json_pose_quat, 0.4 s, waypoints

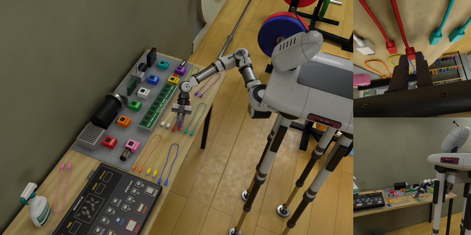R 636 96 892, -16 69 -71, -98 -22 0, 13. Base. Camera 209 1309 2415, 23 -62 -75, -92 -39 4
{"arm": {"position": [0.636, 0.096, 0.892], "rotation": [0.239, -0.721, 0.577, 0.299], "gripper": 0.013}, "base": [0.000, 0.000, 0.000]}

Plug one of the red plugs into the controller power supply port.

{"arm": {"position": [0.654, 0.044, 1.006], "rotation": [0.105, -0.849, 0.484, 0.183], "gripper": 0.000}}
